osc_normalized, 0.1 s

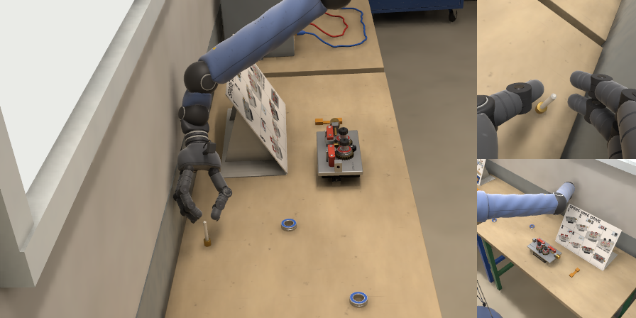R 950 -28 94, -5 79 -61, 89 31 33, 29, tips 0 -27 176, 15 25 178, -15 25 178. Base. Camera 829 1416 1124, 2 -85 -52, -100 3 -8

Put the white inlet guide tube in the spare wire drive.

[0.003, 0.003, -0.080, 0.000, 0.000, 0.000, 0.62, 0.000, 0.000, 0.000, 0.000, 0.000, 0.000, 0.000, 0.000, 0.000, 0.000, 0.000, 0.000]
